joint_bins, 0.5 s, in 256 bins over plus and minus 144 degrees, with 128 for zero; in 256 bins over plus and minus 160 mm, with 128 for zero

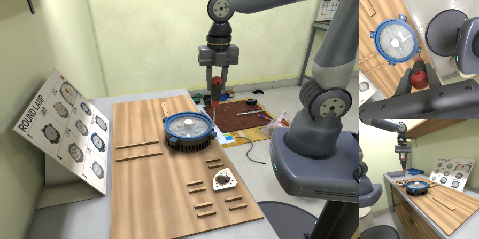R joints -2 6 98 0 76 -101, 385 13 249, 0 1 -100, -98 -22 0, 31. Torso joints 501. Camera 384 696 545, 15 -84 -52, -99 -16 -2

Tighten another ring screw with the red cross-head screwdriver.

128 128 129 128 127 142 50 128
